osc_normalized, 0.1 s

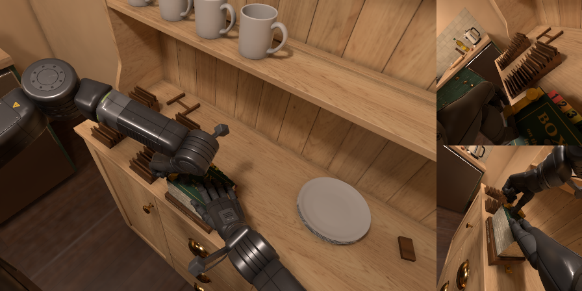R 393 -148 65, 18 21 -96, 59 76 27, 30, tips 56 104 74, 27 144 94, 5 154 102, -18 145 97, -40 123 85. L 433 3 110, 0 0 -100, -17 -99 0, 13, tips 17 -27 106, 17 -66 108, 6 -44 74, -10 -40 66, -21 -39 59. Base. Camera 120 -296 726, 57 31 -76, 51 -86 3

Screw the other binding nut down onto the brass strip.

[0.000, 0.000, 0.000, 0.000, 0.000, 0.000, 0.68, 0.000, 0.000, 0.000, 0.001, -0.004, 0.016, 0.000, 0.000, 0.000, 0.000, 0.000, 0.000, 0.000, 0.000, 0.000, -0.003, -0.004, -0.002, 0.008, 0.004, 0.002, 0.76, -0.007, 0.028, 0.000, 0.001, 0.006, 0.000, 0.000, 0.000, 0.000, 0.000, 0.000, 0.000, 0.000, 0.000, 0.000, 0.000, 0.000, 0.000]
